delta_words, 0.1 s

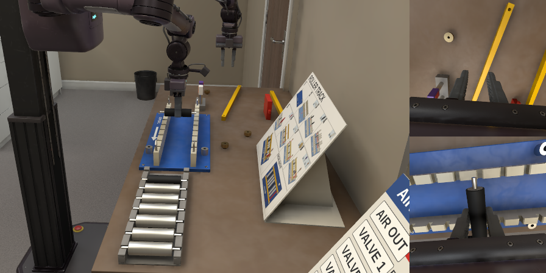R -75 485 1254, 0 100 0, -1 0 -100, 27. L 112 429 1703, 0 100 0, 100 0 -1, 32. Base. Camera 573, 1 42 91, 100 -3 0

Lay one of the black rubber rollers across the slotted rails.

R right 2 down 5 away 51 tipaway 0 close 27 L right 0 tipaway 0 B500500500
